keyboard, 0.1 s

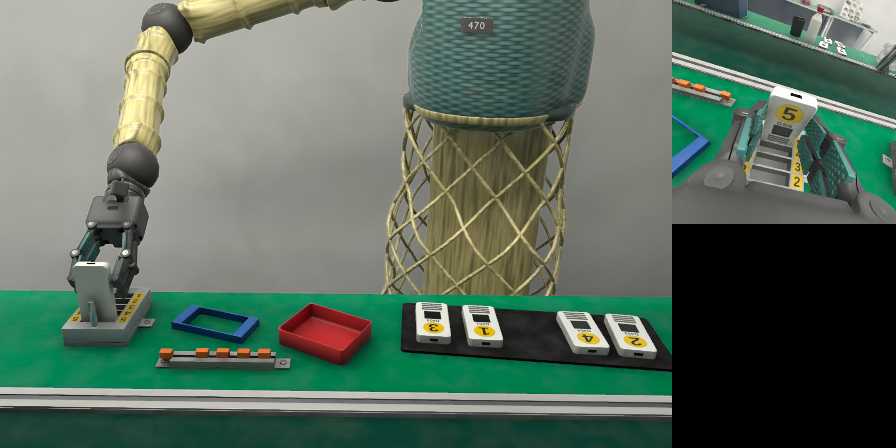R -355 420 813, -1 51 -86, -100 0 2, 50. Base. Camera 1257, 0 37 93, 100 0 0

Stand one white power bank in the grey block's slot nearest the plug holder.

> f4 x10
